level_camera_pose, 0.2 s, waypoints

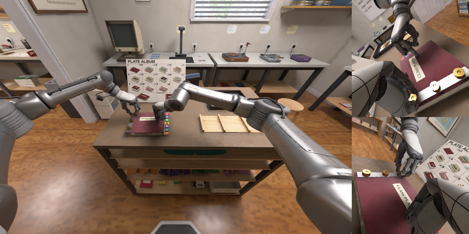R -107 472 496, -18 98 0, -63 -12 76, 0, tips 22 48 87, 18 54 135, 7 47 80, -11 44 72. L -262 464 550, 1 100 1, -99 1 -12, 11, tips 16 -35 134, 26 -63 135, 6 -62 135, -11 -46 60. Base. Head 0 42. Camera 515, 0 67 74, 100 0 0
R473618374482598500437488576000t500500500i500500500m500500500r500500500 L435616387501600501401501488011t500500500i500500500m500500500r500500500 B500500500 E500500

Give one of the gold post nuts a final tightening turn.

R473620374482598500437489577000t500500501i498511502m499500499 L435616388501600501404501472012t500501500m500499500r500500501 E501500
